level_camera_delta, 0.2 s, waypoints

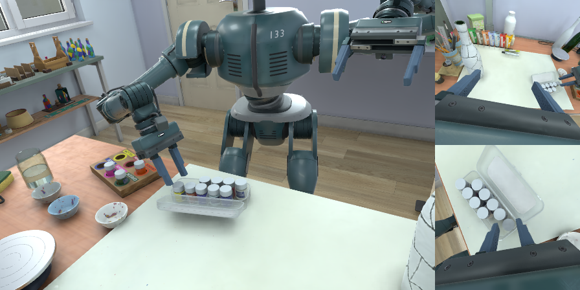R -150 428 643, 31 91 -28, -68 0 -74, 36. L 258 201 571, -50 53 -68, -79 3 61, 110. Base. Camera 501, -5 48 87, 99 11 0

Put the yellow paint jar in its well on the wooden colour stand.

R501504500500495500500 B500500500
